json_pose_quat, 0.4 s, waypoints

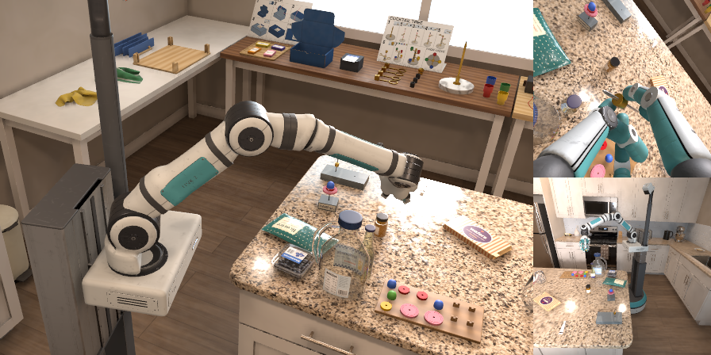R 681 395 349, 0 76 -65, 96 -19 -22, 39, tips 0 28 99, 15 -5 149, 18 24 147, -14 20 147, -14 -6 149. Base. Camera 515 -1022 1204, -12 84 -52, 99 17 4
{"arm": {"position": [0.681, 0.395, 0.349], "rotation": [0.336, -0.727, -0.542, -0.253], "gripper": 0.039, "thumb": [0.000, 0.028, 0.099], "index": [0.015, -0.005, 0.149], "middle": [0.018, 0.024, 0.147], "ring": [-0.014, 0.020, 0.147], "little": [-0.014, -0.006, 0.149]}, "base": [0.000, 0.000, 0.000]}

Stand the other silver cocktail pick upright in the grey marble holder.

{"arm": {"position": [0.682, 0.394, 0.348], "rotation": [0.336, -0.726, -0.543, -0.254], "gripper": 0.040, "index": [0.012, -0.005, 0.148], "little": [-0.012, -0.004, 0.147]}, "base": [-0.108, 0.019, -0.003]}
